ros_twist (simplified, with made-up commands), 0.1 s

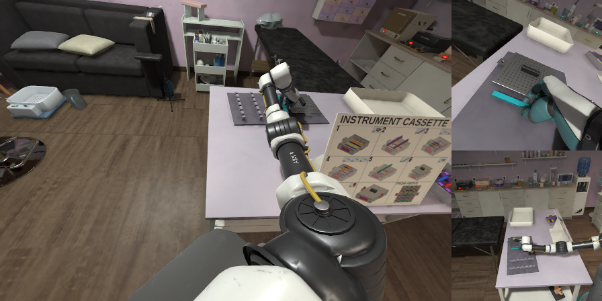R 439 -786 23, 24 -19 -95, -62 -79 0, 1, tips 15 35 124, 16 58 125, 6 44 73, -10 40 64, -21 39 59. Base. Head -40 45. Camera 123 -58 475, 43 -45 -78, -64 -77 9

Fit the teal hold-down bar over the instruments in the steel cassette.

twist: {linear: {x: -0.001, y: -0.001, z: 0.045}, angular: {x: 0.00, y: 0.00, z: 0.00}}
gripper: {position: 0.000}
thumb: {thumb_x: 0.000, thumb_y: 0.000, thumb_z: 0.000}
index: {index_x: 0.000, index_y: 0.000, index_z: 0.000}
middle: {middle_x: 0.000, middle_y: 0.001, middle_z: -0.014}
ring: {ring_x: 0.000, ring_y: 0.000, ring_z: -0.014}
little: {little_x: 0.005, little_y: 0.005, little_z: -0.013}
cmd_vel: {linear: {x: 0.000, y: 0.000}, angular: {z: 0.00}}
head: {pan: 0.00, tilt: 0.00}
